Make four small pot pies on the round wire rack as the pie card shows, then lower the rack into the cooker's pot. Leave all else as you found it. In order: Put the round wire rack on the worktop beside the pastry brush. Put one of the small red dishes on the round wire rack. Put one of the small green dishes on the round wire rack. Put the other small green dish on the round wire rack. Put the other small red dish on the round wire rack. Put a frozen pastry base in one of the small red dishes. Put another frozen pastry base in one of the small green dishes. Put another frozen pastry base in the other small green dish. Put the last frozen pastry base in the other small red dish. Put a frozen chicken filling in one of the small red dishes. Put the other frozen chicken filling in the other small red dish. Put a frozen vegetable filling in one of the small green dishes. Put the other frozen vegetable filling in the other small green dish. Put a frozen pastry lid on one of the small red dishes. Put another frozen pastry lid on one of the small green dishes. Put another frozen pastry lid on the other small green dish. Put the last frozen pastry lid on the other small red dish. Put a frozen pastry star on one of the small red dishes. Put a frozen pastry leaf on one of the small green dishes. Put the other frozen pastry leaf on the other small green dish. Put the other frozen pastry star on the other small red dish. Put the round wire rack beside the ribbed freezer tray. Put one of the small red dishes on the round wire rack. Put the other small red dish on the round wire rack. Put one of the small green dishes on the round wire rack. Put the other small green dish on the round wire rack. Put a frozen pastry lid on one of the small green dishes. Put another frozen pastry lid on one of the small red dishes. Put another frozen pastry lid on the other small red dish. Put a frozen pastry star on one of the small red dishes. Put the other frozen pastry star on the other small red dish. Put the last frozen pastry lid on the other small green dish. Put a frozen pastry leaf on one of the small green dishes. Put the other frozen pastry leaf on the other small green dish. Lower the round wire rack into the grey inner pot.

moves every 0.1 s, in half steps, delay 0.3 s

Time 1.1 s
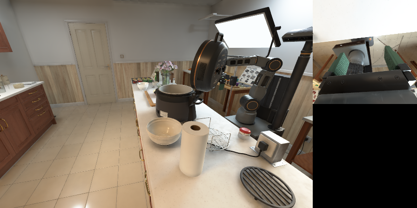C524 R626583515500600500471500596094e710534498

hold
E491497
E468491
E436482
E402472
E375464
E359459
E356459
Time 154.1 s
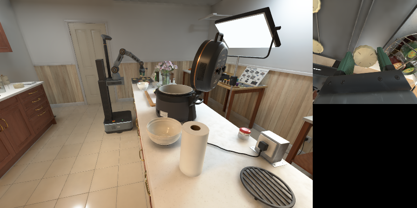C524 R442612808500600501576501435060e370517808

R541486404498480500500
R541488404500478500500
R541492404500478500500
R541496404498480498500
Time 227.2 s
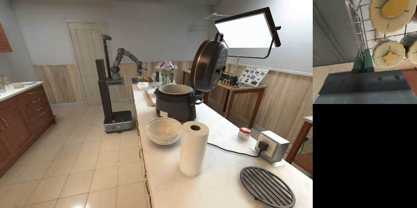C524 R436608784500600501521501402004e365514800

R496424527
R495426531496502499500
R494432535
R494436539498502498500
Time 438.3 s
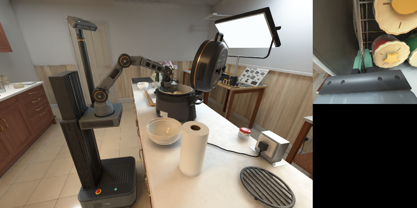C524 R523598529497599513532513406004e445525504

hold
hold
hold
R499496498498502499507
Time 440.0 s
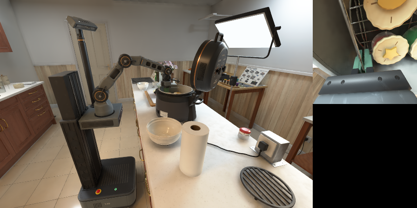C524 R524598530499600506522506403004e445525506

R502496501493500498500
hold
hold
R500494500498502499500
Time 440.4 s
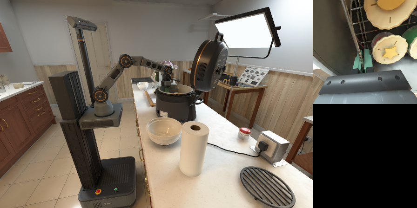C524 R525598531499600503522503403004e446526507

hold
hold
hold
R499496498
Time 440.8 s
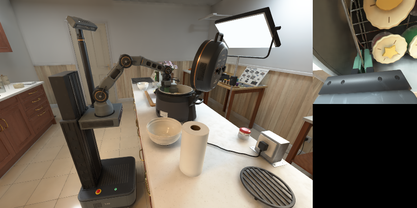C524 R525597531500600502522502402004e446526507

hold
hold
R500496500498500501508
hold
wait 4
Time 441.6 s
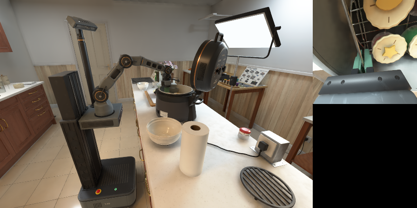C524 R525597531500600502522502402004e446526507

hold
hold
hold
R499498498499500498490
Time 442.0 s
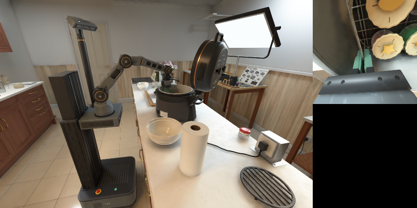C524 R525597531500600501521501402004e446526507

R501504496505500503510
R501504496505500505508
R501500498
R499500498500500500500
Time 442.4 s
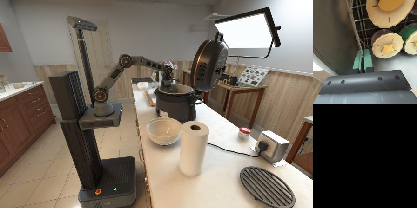C524 R525597531500600501522501402004e446526507

hold
hold
hold
hold
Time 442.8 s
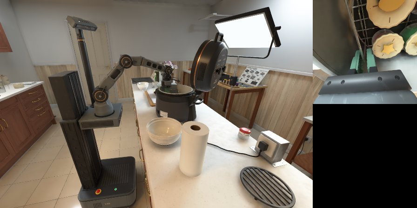C524 R525598530499600503522503402012e446526507

R501496498
R501486498
R500474500
R500458500
R500446500
R499434498
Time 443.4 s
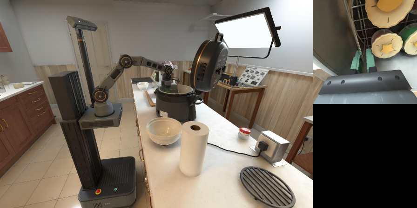C524 R525596530499600503522503402012e446526507

R500426500500500500540
R498422499500500500540
R497424497500500500540
R492426494500500500540
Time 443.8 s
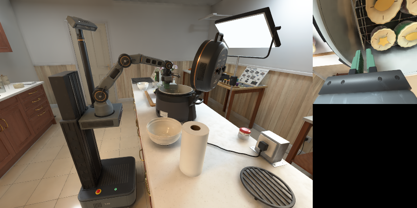C524 R525584530499600503522503402012e444524506

R487426489500500500540
R477428485500500500540
R470434479498500501540
R460444473498500501540
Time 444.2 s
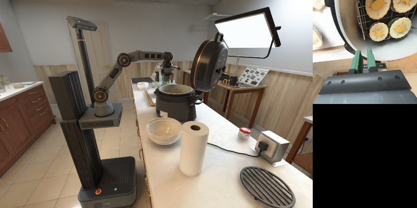C524 R524568529499600503522503402023e442523505

R452454467498500501534
R447468464498500501500
R449478464
R457488470498500501500
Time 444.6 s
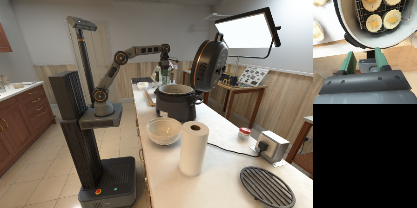C524 R517554524499600502522502402059e435517502

R467494478
R482500486498500501500
R495500495
hold
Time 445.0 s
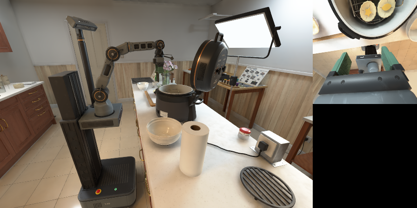C524 R507550518499600501522501402080e424512499

hold
hold
hold
hold
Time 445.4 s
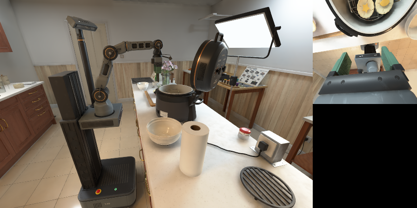C524 R506550517499600500522501402080e424512499

R501500502
hold
hold
hold
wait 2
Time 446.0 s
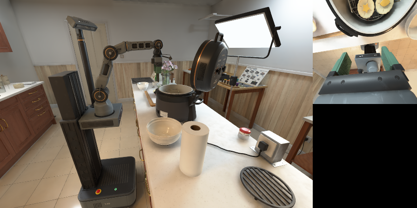C524 R506550517499600500522501402080e424512499

hold
hold
hold
hold
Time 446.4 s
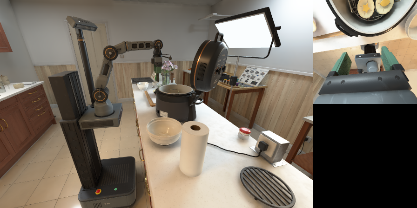C524 R506550517499600500522501402080e424512499

hold
hold
hold
hold
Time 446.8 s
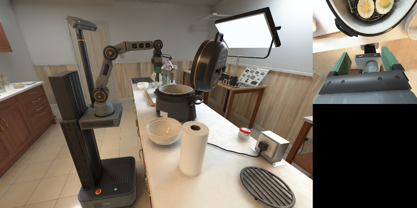C524 R506550517499600500522501402080e424512499

done
